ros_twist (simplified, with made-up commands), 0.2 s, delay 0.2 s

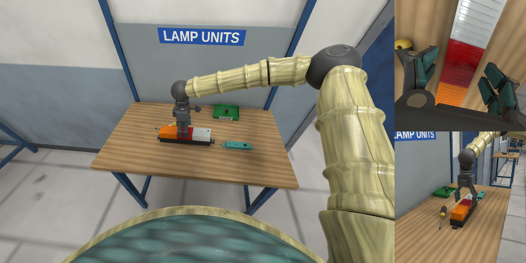R 665 130 88, 1 0 -100, -100 0 -1, 84. Camera 129 8 656, 68 7 -73, 10 -99 0

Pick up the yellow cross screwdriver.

twist: {linear: {x: 0.172, y: 0.066, z: 0.019}, angular: {x: -0.01, y: -0.01, z: 0.55}}
gripper: {position: 0.084}
